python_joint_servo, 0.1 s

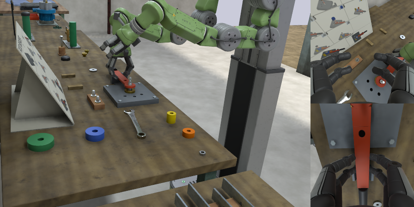R joints -7 5 53 53 126 144 131, 552 -126 941, -1 5 -100, 100 0 -1, 27, tips 18 -21 145, 18 22 145, -18 22 146, -18 -21 146. L joints -6 -7 85 36 54 -92 82, 656 30 1095, 52 -49 -70, -69 -72 0, 47, tips 18 32 130, 18 -32 131, -18 -32 130, -18 31 131. Torso joints 757. Base. Camera 1017 1225 1424, -40 -83 -39, -91 41 7
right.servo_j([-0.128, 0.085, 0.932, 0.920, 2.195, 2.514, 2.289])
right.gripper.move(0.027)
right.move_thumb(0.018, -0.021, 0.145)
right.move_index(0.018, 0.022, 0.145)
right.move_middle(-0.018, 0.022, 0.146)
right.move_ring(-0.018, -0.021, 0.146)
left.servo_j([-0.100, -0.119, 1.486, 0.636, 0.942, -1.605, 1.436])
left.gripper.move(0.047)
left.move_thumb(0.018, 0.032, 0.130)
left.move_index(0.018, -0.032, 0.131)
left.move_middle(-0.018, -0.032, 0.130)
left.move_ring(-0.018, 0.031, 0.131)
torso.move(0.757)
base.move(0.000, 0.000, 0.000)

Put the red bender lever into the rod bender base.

right.servo_j([-0.133, 0.086, 0.903, 0.936, 2.207, 2.486, 2.311])
right.gripper.move(0.012)
right.move_thumb(0.018, 0.011, 0.129)
right.move_index(0.018, -0.023, 0.119)
right.move_middle(-0.018, -0.023, 0.119)
right.move_ring(-0.018, 0.023, 0.119)
left.servo_j([-0.100, -0.122, 1.487, 0.637, 0.943, -1.605, 1.436])
left.gripper.move(0.048)
left.move_thumb(0.018, 0.032, 0.131)
left.move_index(0.018, -0.032, 0.130)
left.move_ring(-0.018, 0.032, 0.131)
